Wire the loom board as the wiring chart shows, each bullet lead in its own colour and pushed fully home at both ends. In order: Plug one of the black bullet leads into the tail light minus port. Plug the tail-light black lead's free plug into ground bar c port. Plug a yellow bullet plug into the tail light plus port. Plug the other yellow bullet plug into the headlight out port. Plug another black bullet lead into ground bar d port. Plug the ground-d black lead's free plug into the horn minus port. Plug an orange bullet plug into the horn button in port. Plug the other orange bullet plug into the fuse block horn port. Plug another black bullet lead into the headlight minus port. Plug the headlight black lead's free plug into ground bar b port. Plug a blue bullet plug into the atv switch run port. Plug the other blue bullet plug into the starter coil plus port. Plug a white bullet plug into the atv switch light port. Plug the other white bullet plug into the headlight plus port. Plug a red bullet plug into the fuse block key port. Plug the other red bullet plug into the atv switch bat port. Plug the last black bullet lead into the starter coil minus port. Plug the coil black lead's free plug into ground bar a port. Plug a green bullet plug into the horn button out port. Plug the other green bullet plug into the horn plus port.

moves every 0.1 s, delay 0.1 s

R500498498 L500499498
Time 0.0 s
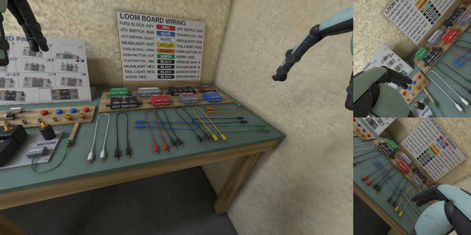C533 R553514298500600500472500596081t513490603i518589604m503590605e620512266 L450513307500600500528500404081t513510603i518411604m503410605e406503240 E483516

R500496498 L500496498
R500491497e500493500 L500490497e502491496
R500484496501500500500e501486498 L500484496501500500500e503482492
R501478495e502479495 L501477495e504476491
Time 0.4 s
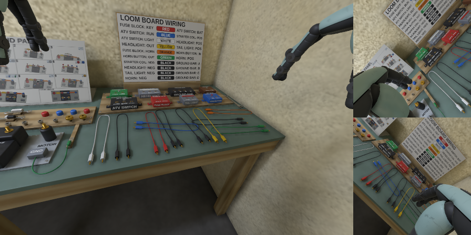C532 R553514299500600500472500596081t513490603i518589604m503590605e620514266 L450513307500600500528500404081t513510603i518411604m503410605e407503239 E483516

R501475495e501476495 L500475495e505475493
R500472497e499473495 L500471497e507473493
R499476499e500475495 L499476500e506476495
R499479500501500500500e501477495 L499480501501500500500e504479496
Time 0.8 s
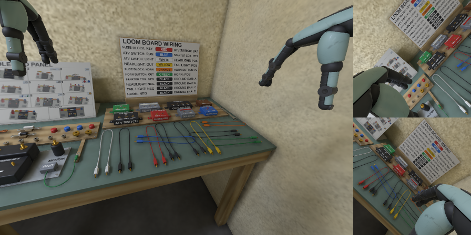C529 R551516306500600500471499596081t513490603i518589604m503590605e617516273 L448514314500600501529501404081t513510603i518411604m503410605e407504243 E483516

R499479500e501477495 L499480500e504479496
R499479499e501477495 L500479498e504479496
R500478498e500477495 L500479498e505479497
R500479498e500478496 L500480499500500500500e505480498
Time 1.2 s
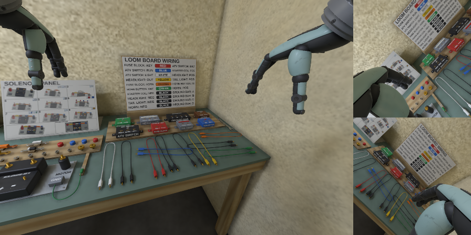C526 R548519313500600501471499596081t513490603i518589604m503590605e616518277 L445518320499600501529501404081t513510603i518411604m503410605e407506246 E483516

R499480499500500500500e500478497 L499480499e504480498
R499480500e500477496 L499480499e504479497
R499479500e500478496 L499480500e504480498
R499478499500500500500e499478497 L499479500e505480499
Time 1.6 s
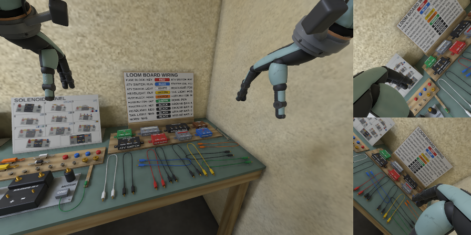C523 R546522319500600501470499596081t513490603i518589604m503590605e614519281 L443521327499600501529501404081t513510603i518411604m503410605e407508250 E483516

R500478499e499478498 L499479499500500500500e505480499
R499480499e500479498 L499480499e504481499
R499480500500500500500e499479498 L500481500e504481499
R499481500e499480498 L499481500e504482499
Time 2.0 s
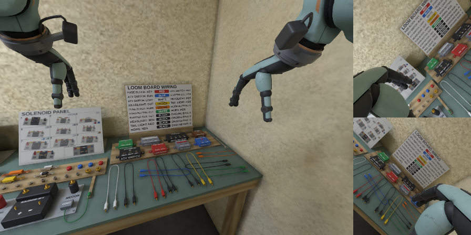C521 R544524325500600501470499595081t513490603i518589604m503590605e612520285 L441523332499600501529501404081t513510603i518411604m503410605e407510255 E483516

R499484500e500482499 L499484500500500500500e503484500
R499489500500500500500e501485499 L499490500e501487500
R499494500e500492501 L499496500e500494501
hold
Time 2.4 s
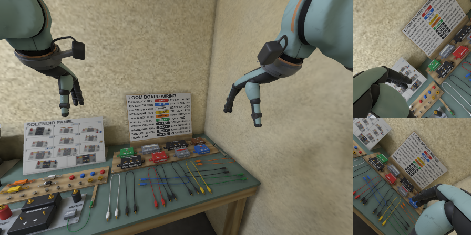C519 R543527330500600500470500595081t513490603i518589604m503590605e611521289 L440527337500600500530501404081t513510603i518411604m503410605e407512258 E483516

hold
R499498499500500500500 L499497499500500500500
hold
hold
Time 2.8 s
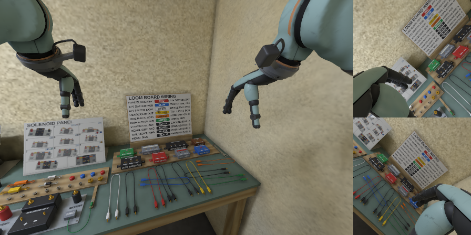C520 R542528330500600500470500595081t513490603i518589604m503590605e611521289 L439527337500600500529500404081t513510603i518411604m503410605e407511258 E483516

R497501500500501500500
R485514509500502499500
R469534520500504498500e482499520
R454555528502504497500e473500528
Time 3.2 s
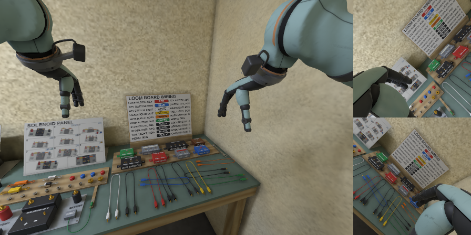C519 R538533334501600500473501596081t513490603i518589604m503590605e609521291 L439527337499600500530500404081t513510603i518411604m503410605e406511258 E483516

R443574527503502498500e465505535
R438588517503497499500e461511537
R441594501502491501500e459516535
R449589485501487503500e463522531
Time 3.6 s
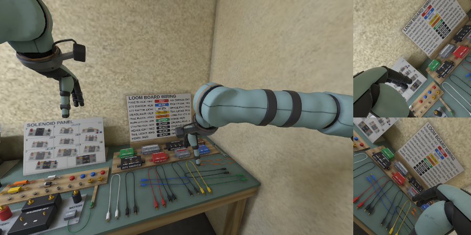C520 R514567343505600502472499596081t513490603i518589604m503590605e595523304 L440527337499600500530500404081t513510603i518411604m503410605e407511257 E483516

R460575474499486504500e469520524
R473554474497488504500e477516516
R486529482498492502500
R495509492499497501500
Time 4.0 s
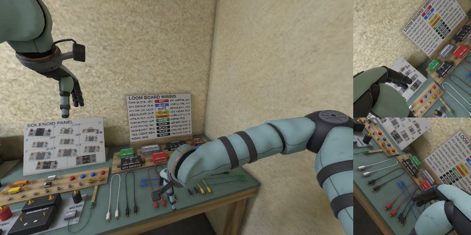C519 R499597335501600500455500589081t513490603i518589604m503590605e581530315 L440527337499600500529500404081t513510603i518411604m503410605e407511258 E483516

hold
hold
hold
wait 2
R501497498
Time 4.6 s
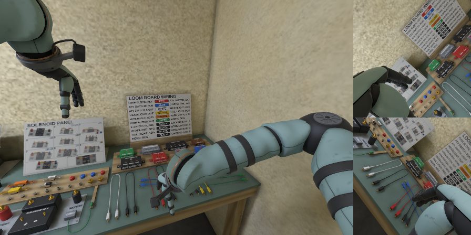C519 R498598334500600500454500589081t513490603i518589604m503590605e580532316 L440527337500600500529500404081t513510603i518411604m503410605e407511258 E483516

hold
hold
hold
B502499500
B509495500
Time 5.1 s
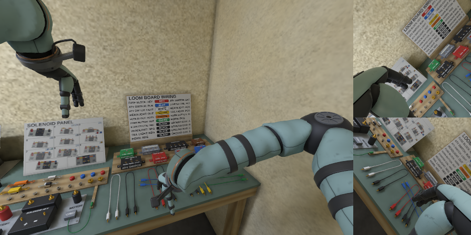C519 R498598334500600500454500589081t513490603i518589604m503590605e580531316 L440527337499600500529500404081t513510603i518411604m503410605e407511258 E483516

B518490501
R501500503 B526486501
L503501507499500500500 B534482501
L503500505 B542478502
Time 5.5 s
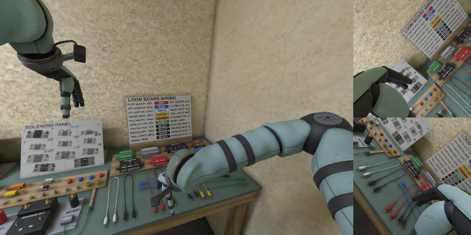C519 R498597335501600500454500589081t513490603i518589604m503590605e581532319 L439527338500600501530501404081t513510603i518411604m503410605e407512261 E483516

B548475502
B552472502
B556470502
B559469503
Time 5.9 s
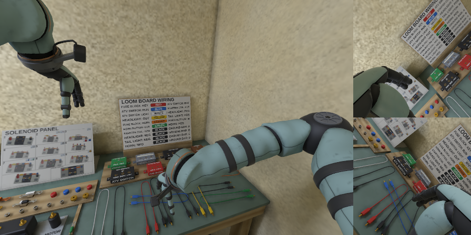C519 R498598334500600500454500589081t513490603i518589604m503590605e580532317 L439527338500600500530500404081t513510603i518411604m503410605e407512258 E483516

B559469503
B558469502
B557469502
B554471502
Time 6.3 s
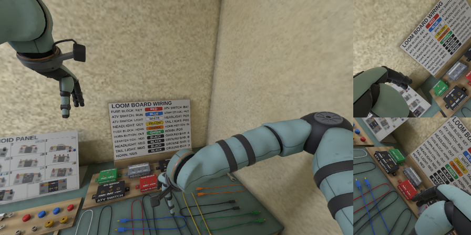C520 R498598333500600500454500589081t513490603i518589604m503590605e580531316 L440527337500600500530500404081t513510603i518411604m503410605e407511257 E483516

B549474502
B544477502
B537480502
B529484501
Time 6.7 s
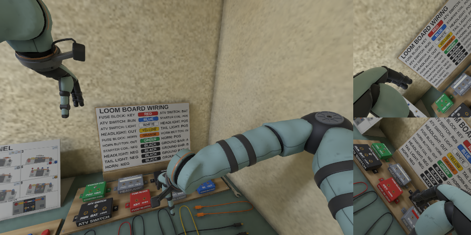C520 R498598333500600500454500589081t513490603i518589604m503590605e580531315 L440527337500600500529500404081t513510603i518411604m503410605e406511256 E483516

B521489501
B513493501
hold
hold
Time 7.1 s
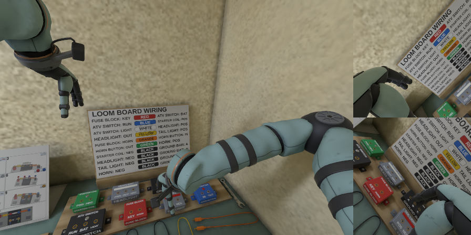C520 R498598332500600500454501589081t513490603i518589604m503590605e580531314 L440527336500600500530500404081t513510603i518411604m503410605e406511255 E483516

B500500500
R499502499e501512504 L499503499
R500509503e503526508 L500510504e500512506
R501512503e504532508 L500512504e499515506
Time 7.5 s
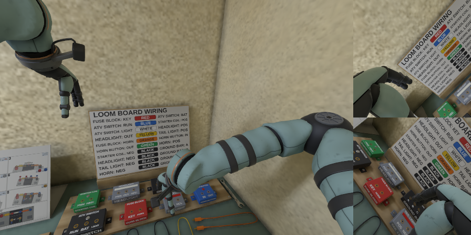C519 R498598334500600500454500589081t513490603i518589604m503590605e581533318 L440527337500600500530500404081t513510603i518411604m503410605e407511259 E483516

R501507501e504527506 L501506500e499510503
R500499498e503516504
Re501505501 Le500499500
L500497495
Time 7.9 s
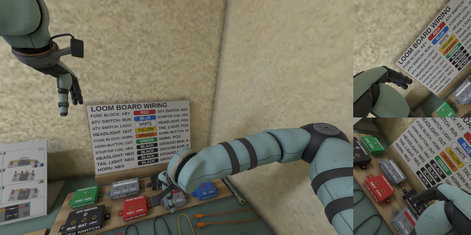C520 R499597331500600499454501589081t513490603i518589604m503590605e583540316 L440527335500600500529500404081t513510603i518411604m503410605e407511256 E483516

hold
hold
R500493501
R500487501
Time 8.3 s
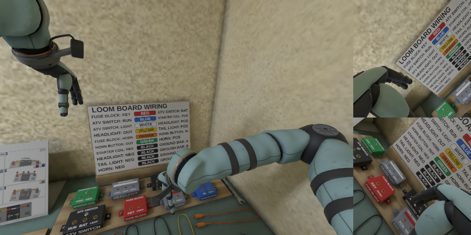C520 R498597332500600500454500589081t513490603i518589604m503590605e583540318 L440526335500600500529500404081t513510603i518411604m503410605e407511257 E483516

R500489499
hold
hold
hold
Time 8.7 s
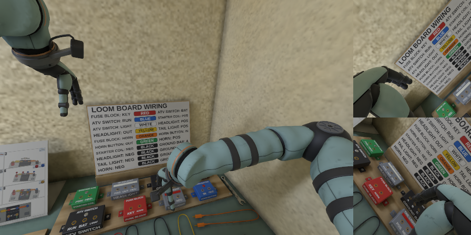C520 R498594332500600500454500589081t513490603i518589604m503590605e583538317 L440527335500600500529500404081t513510603i518411604m503410605e406511257 E483516

hold
hold
hold
R500499499
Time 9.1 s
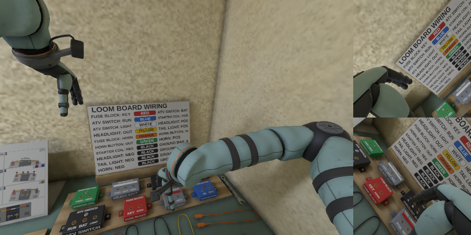C520 R498594332500600500454500589081t513490603i518589604m503590605e583538317 L440527335500600500529500404081t513510603i518411604m503410605e407511257 E483516

hold
hold
hold
E504509
E517532
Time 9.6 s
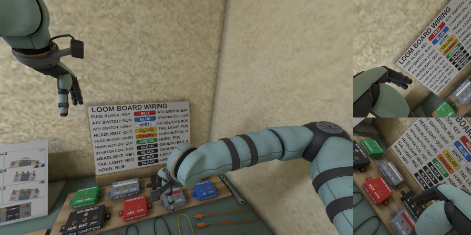C520 R498594332500600500454500589081t513490603i518589604m503590605e583538317 L440527335500600500529500404081t513510603i518411604m503410605e407511257 E483516

E533563
E545587
E548592
E539575
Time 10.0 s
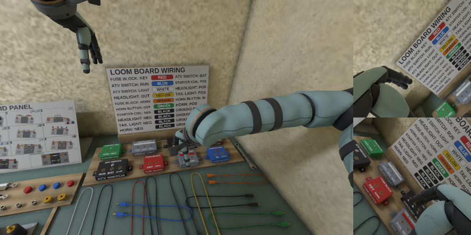C536 R513588333500600500467500594081t513490603i518589604m503590605e595532306 L456521344500600500516500401081t513510603i518411604m503410605e411505271 E491531

hold
hold
hold
hold
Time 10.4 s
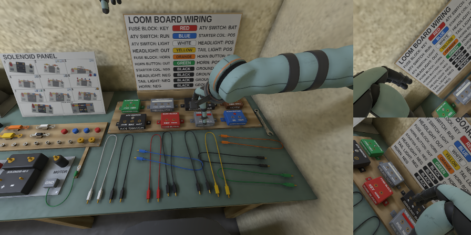C548 R524584334500600500477500597081t513490603i518589604m503590605e602528298 L468516351500600500505500400081t513510603i518411604m503410605e417501283 E497543

hold
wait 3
R498497498e498507503
R494494497500499499500e499516507
R492490496e497525509
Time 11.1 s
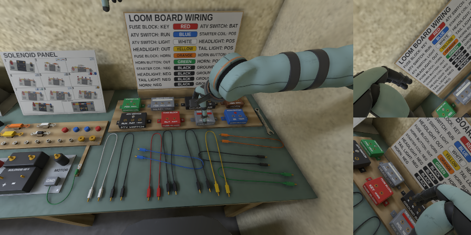C548 R523583333501600500477500597081t513490603i518589604m503590605e602528298 L469516351500600500505500400081t513510603i518411604m503410605e417501283 E497543

R493486496501499499500e496533510
R497483497e496539509
R502483499500500500500e496542507
R507485501500501501500e496539504
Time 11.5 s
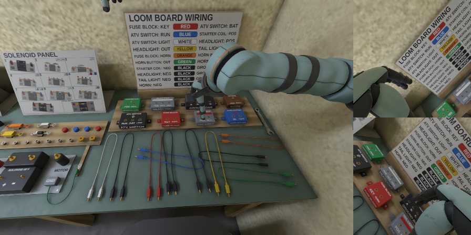C548 R522577332501600500476500597081t513490603i518589604m503590605e601542302 L469516351500600500505500400081t513510603i518411604m503410605e417501283 E497543

R509489501500502501500e499530501
R506493500e498517501
Re498507501
hold
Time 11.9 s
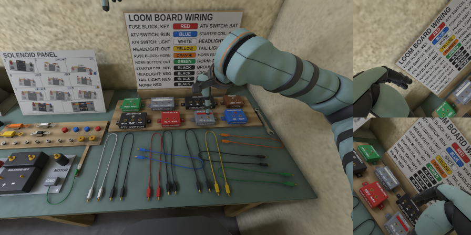C548 R524573333500600500478500597081t513490603i518589604m503590605e600553303 L469516351500600500505500400081t513510603i518411604m503410605e417501283 E497543

R499498499
hold
R499498500500498500500
R498497501500491500500
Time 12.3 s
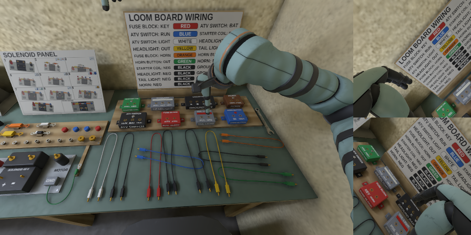C548 R524573333500600500477500597081t513490603i518589604m503590605e600554303 L469516351500600500505500400081t513510603i518411604m503410605e417501283 E497543

R495497503501485500500
R491498507500483501500
R488498510500483500500
R486499512500483500500
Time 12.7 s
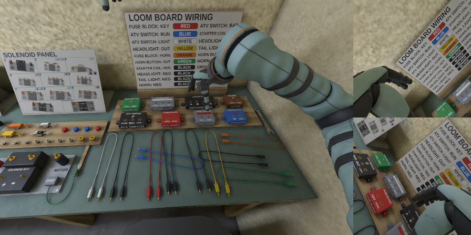C548 R521573336500600500457500590081t513490603i518589604m503590605e598559303 L469516351500600500505500400081t513510603i518411604m503410605e417501283 E497543

R484500512500483500500
R483499513501483500500
R484499513501483500500
R486500511501483500500e481513504
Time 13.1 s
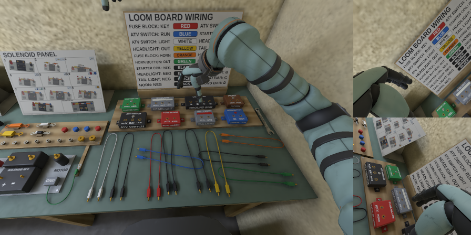C548 R514573342500600500435501576081t513490603i518589604m503590605e592565305 L469516351500600500505500400081t513510603i518411604m503410605e417501283 E497543

R488500509500483500500e482512503
R492499506500484501500
R495499503501486501500
R498499501501492500500
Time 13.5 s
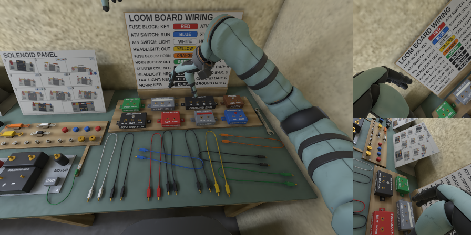C548 R510574346500600499418500557081t513490603i518589604m503590605e585569307 L469516351500600500505500400081t513510603i518411604m503410605e417501283 E497543

hold
hold
R500498498500500500500
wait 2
Ri499500500m500492500
